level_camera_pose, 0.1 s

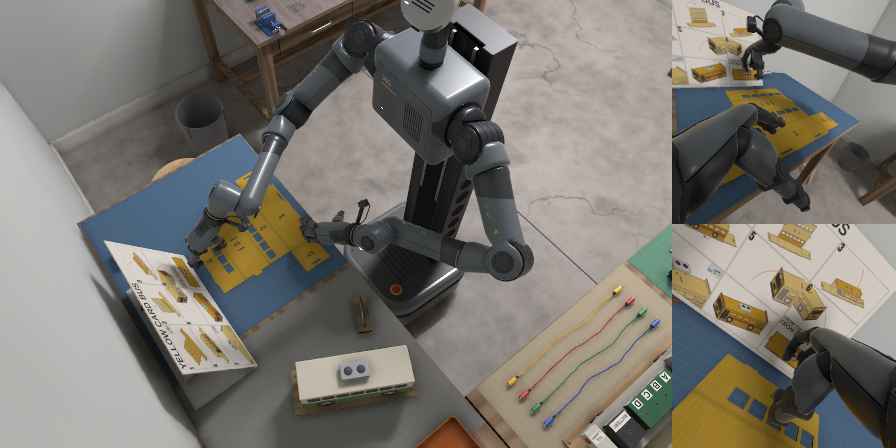R -390 1357 697, -1 100 -2, -79 -2 -61, 27, tips 17 17 108, 27 76 109, 6 44 75, -13 40 67. L -64 1348 814, -22 62 75, 96 -1 29, 96, tips 17 13 122, 29 -106 123, 6 -107 125, -18 -107 121. Base. Camera 1430, -2 86 51, 100 2 0
R403839424499600498421498439027t500500500i500500500m500500500r500500500 L484837454478562575596499529096t500500500i500500500m500500500r500500500 B500500500

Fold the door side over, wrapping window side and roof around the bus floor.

R402843425499600498421498439027i499499500m500500501r500500501 L483839454
